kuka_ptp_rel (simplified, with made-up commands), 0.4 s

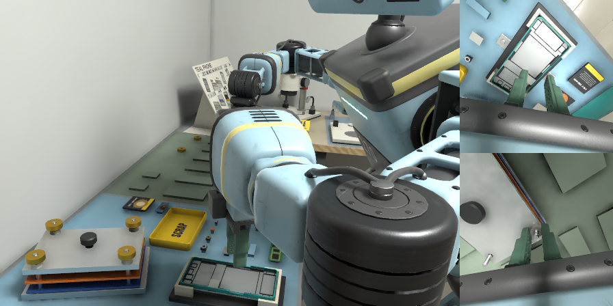R joints 133 68 -108 133 -92 81 -84, 383 -286 836, 0 0 -100, 51 86 0, 17. L joints 119 52 -90 130 -92 90 -85, 395 200 850, -1 0 -100, -29 96 0, 27. Torso joints 339. Base. Camera 409 729 1221, 1 -94 -35, -100 -2 3

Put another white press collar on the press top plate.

R: PTP_REL {A1 -0.03, A2 0.04, A3 0.01, A4 -0.03, A5 -0.03, A6 0.02, A7 -0.06}
R: GRIP(29.1)
